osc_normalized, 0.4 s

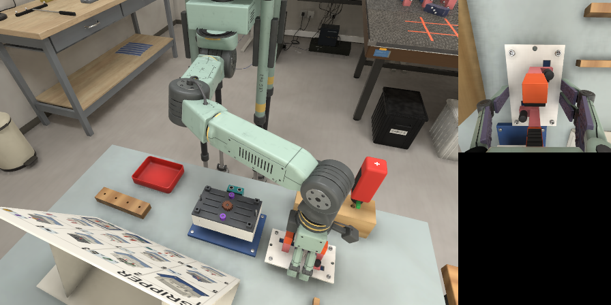R 750 363 34, 0 0 -100, 100 -4 0, 87. Base. Camera 1063 290 631, -69 -21 -70, -28 96 -2

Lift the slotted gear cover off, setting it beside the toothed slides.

[-0.005, 0.000, -0.079, 0.000, 0.000, 0.000, -0.31, 0.000, 0.000, 0.000]
